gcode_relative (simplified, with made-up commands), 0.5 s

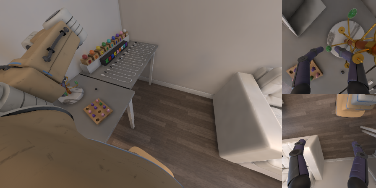R 340 -375 302, 0 0 -100, 0 100 0, 126, tips 0 -74 146, 0 74 147. L 163 681 118, -21 14 -97, 57 82 0, 30, tips 0 23 146, 0 -23 146. Base. Head 32 50. Camera 88 42 582, 54 34 -77, 53 -85 0

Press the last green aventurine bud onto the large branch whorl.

T1 G91 G1 X0.0 Y-0.3 Z-0.1
T2 G91 G1 X13.8 Y-50.3 Z24.2 A-2.1 B-2.8 C-6.0 S29.9
